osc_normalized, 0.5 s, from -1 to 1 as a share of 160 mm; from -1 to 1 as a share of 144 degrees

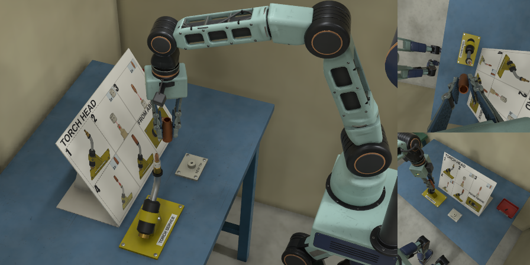R 500 112 1085, 1 0 -100, 87 49 1, 24. Camera -19 1188 2217, 27 -67 -69, -93 -38 0

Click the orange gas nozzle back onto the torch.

[0.059, 0.243, 0.067, 0.000, 0.002, 0.054, 0.99]
